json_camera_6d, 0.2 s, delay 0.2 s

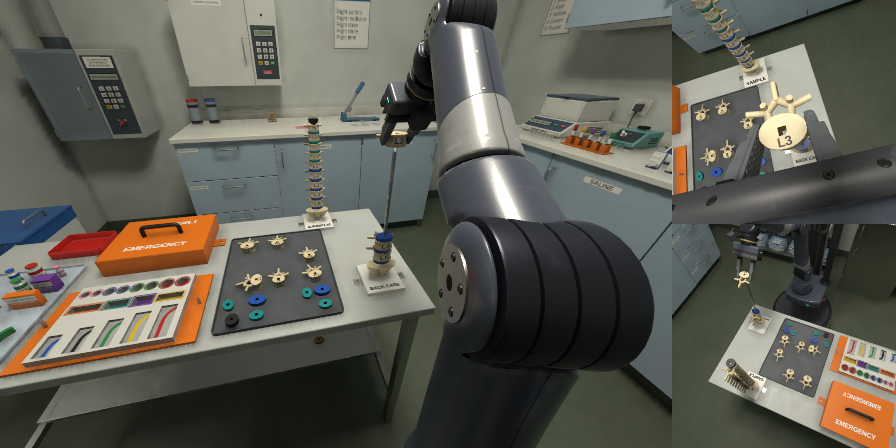R 128 -183 542, -14 32 94, 98 -11 18, 45. Base. Head -12 32. Camera 540, 0 -85 -53
{"arm": {"position": [0.128, -0.183, 0.542], "rotation": [-0.164, -0.939, 0.301, 0.977, -0.112, 0.183], "gripper": 0.045}, "base": [0.000, 0.000, 0.000], "head": [-0.217, 0.559]}

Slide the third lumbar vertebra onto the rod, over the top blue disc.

{"arm": {"position": [0.128, -0.174, 0.547], "rotation": [-0.164, -0.939, 0.302, 0.977, -0.112, 0.183], "gripper": 0.035}, "base": [0.000, 0.000, 0.000], "head": [-0.216, 0.559]}
